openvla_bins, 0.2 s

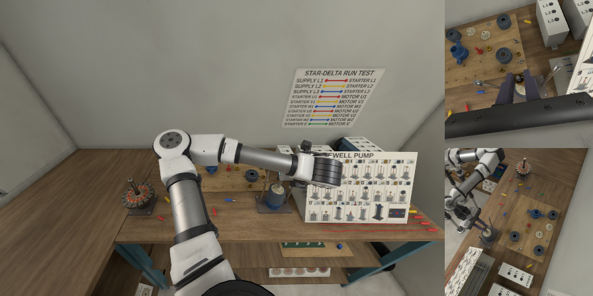R 233 95 566, -1 17 98, 100 0 1, 19. Base. Camera 623, 0 -80 -59

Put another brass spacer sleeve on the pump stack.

128 148 142 128 128 128 19 128 128 128
